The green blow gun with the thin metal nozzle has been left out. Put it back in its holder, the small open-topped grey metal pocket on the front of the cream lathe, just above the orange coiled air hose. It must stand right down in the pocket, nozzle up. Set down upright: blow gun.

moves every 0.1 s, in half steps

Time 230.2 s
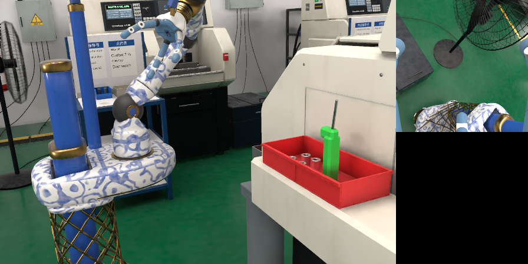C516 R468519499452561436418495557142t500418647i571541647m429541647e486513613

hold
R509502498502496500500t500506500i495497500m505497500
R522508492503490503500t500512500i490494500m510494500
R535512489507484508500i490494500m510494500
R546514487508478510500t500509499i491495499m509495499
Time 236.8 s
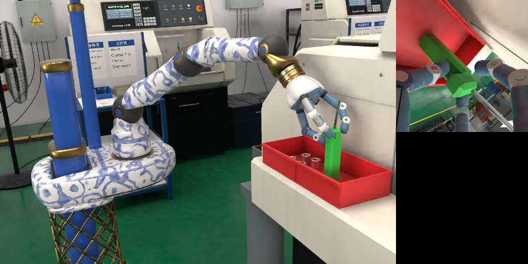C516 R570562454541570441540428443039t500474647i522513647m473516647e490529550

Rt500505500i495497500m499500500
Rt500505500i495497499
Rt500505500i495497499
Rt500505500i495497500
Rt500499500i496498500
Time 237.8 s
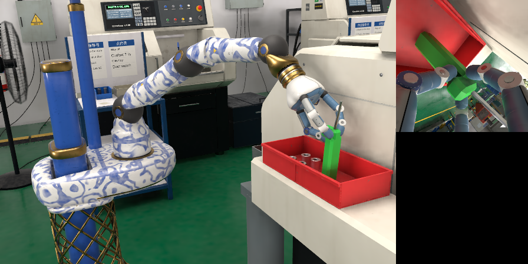C516 R570562454541570441540428443024t500485645i512507646m473515646e490529550

R500496500t500511495i482491489
R497484503
R496466507
R494448517i482492489m521490491
R490438527
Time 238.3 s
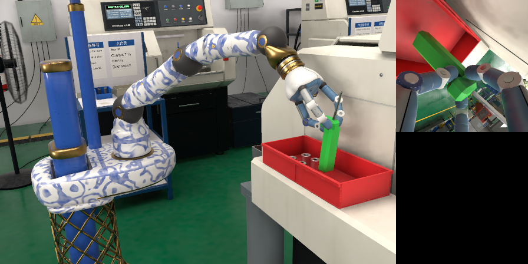C516 R569556455541570441540428443023t500486645i512506645m473515646e489528551

R488438538
R485446542
R488460536
R490474528i481493489m521491491
R495486515
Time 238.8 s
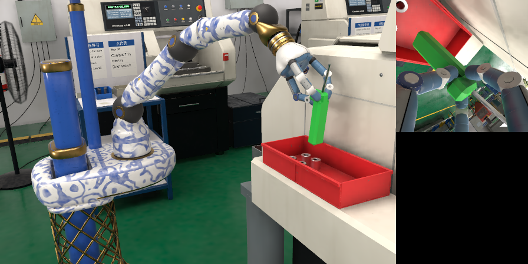C516 R566543465541569441539428443023t500486645i512506645m473515646e486517560

hold
hold
hold
R492496519i481494489m522491491
R481494539
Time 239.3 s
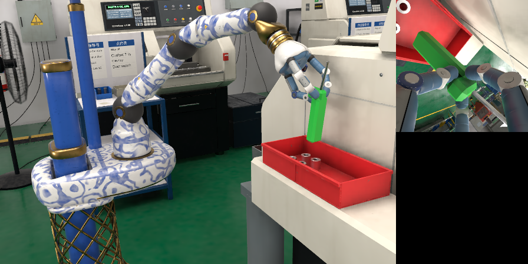C516 R565543466541570441539428443023t500486645i512506645m474515646e485515562

R472492565498500500500
R464494580498500500500
R457496593498500500500i481495489m522491490
R454500599498500500500
R456504601498500500500
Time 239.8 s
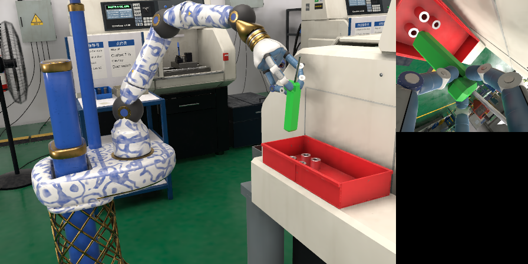C516 R554542488542567439539426445023t500486645i512507645m474516646e470499583

R458510601498500500500
R458514601498500500500
R458518601
R460524602498500502500e396476490
R464530601t500509496i480495490m523491490e390484441
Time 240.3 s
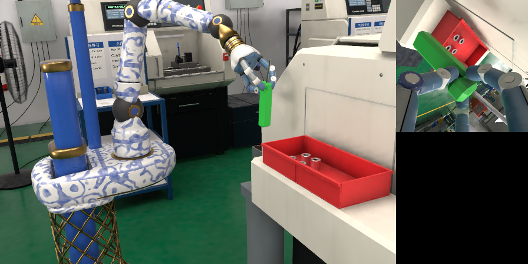C516 R542547516544565438539424447023t500487645i512507645m474516646e445490592

R469532598496500499500e410494425
R471530596497500497500e435502443
R473532598497500497500e460504469
R475536599496500499500t500508496i479496489e480502488
R479540598496500499500e499500504
